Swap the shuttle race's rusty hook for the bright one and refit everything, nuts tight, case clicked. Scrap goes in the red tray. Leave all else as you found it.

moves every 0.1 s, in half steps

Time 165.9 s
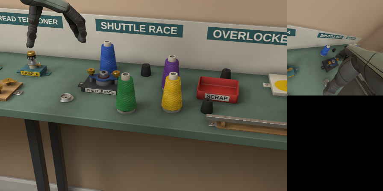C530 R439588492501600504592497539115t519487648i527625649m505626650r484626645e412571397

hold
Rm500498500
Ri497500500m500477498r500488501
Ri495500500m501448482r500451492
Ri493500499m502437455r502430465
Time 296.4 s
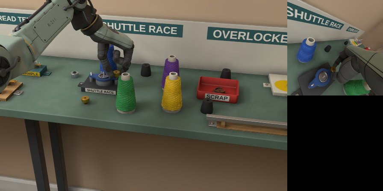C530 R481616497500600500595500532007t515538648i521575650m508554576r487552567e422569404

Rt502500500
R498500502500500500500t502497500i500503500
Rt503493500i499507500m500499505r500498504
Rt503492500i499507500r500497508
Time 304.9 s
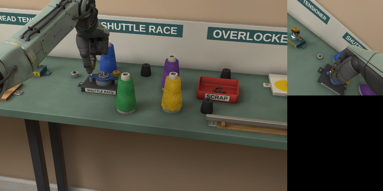C530 R461614502500600500519500598007t519537648i521572650m508554576r487551567e422570396

R500516500
R500510500
hold
R500502500
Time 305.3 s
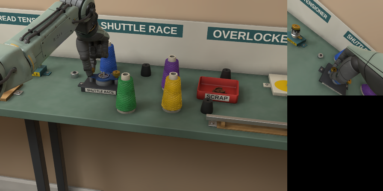C530 R461616502501600500519500598007t520537648i521572650m508554576r487551567e422571396

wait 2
Rt501506498i501494498
Rt500499500i500499500
Ri500501500
hold
Rt500499500i500501500
Ri500501500
Rt500498500i499503500
hold
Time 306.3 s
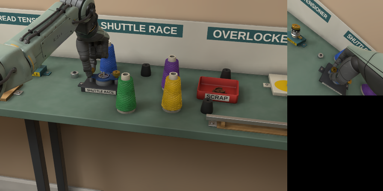C530 R461616502501600500519500598012t519533648i521575650m508554576r487551567e422571396

Rm500500502r500499502
Rt500501500i500502500m500498505r500499506
Rm500499509r500497508
R500498498m500500506r500498508
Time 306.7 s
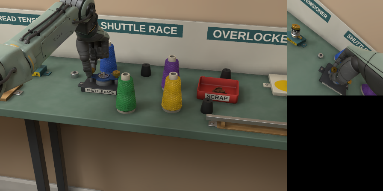C530 R461616502501600500519500598012t519534648i521578650m508552583r487549575e422571396

R490498499500500502500t500501500m500500503r500499506
R474500504m500500503
R470500494r500500502
R478500472m500500503
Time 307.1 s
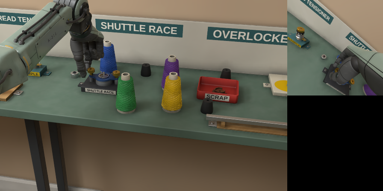C530 R456616501500600500519500598012t520535648i521578650m508553586r487548579e420571394

R496500470m500500503
R516500493
R527500510m500500502
R537500507
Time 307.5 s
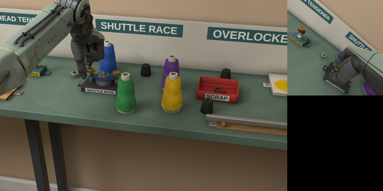C530 R458616500499600500519500598012t520535648i521580651m508552589r487548580e420571392

R538500493i498499499
R526500476
R522500496i500494498
R524500548i501492498
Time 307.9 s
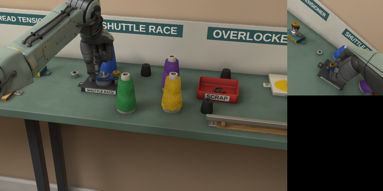C530 R465616500499600500519500598012t520534648i520578650m508552590r487548580e422571393

R514500561
R492500525i500500501
R475500494
R467498490
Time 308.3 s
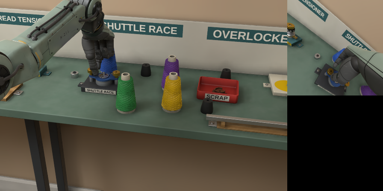C530 R464616505500600500519500598013t514533648i521577650m508552590r487548580e424570399

R466498504t506501501i500501500
R472500522t508504500
R476502504t509508500
R475500456t507512498
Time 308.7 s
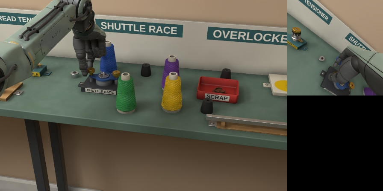C530 R457616504500600500519500598013t522533649i521578650m508552590r487548580e422570398

R486500441t502509498
R508498475t498501500
R524500504t497498500
R535502508t497497500i499498499
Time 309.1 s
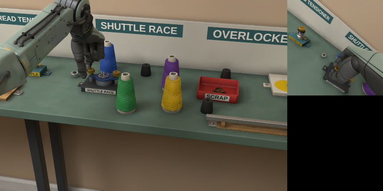C530 R459616500500600500519500598012t521536649i521581651m508552590r487548580e420571392

R536502493t498498500
R528500476500502500500i499495499
R522498496i500494499
R521500547i501492499
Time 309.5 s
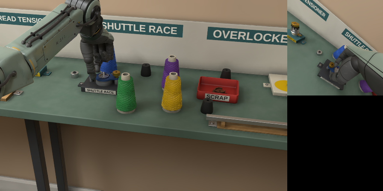C530 R465616500499600501520500598012t519534649i520578650m508552590r487548580e422571393

R512500561i500495499
R494502525i500501500
R475500494
R465498490t503502500
